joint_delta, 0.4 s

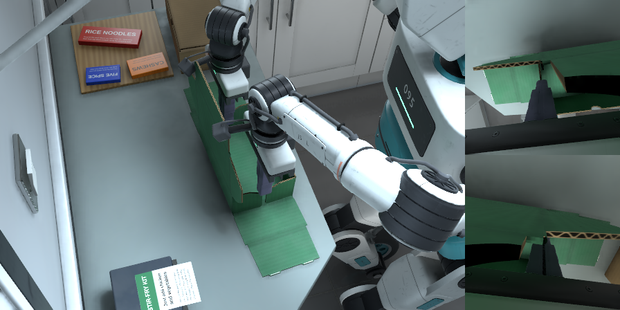R joints 125 30 -120 97 -61 77 -136, 463 -148 959, 0 0 -100, 20 -98 0, 2. L joints 129 19 -116 98 126 -76 77, 421 61 989, 0 0 -100, 19 -98 0, 0. Torso joints 299. Base. Camera 577 657 1931, -9 -58 -81, -99 15 0

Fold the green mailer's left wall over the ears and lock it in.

R494496499497497495502498 L493499494500495505499501 B500500500
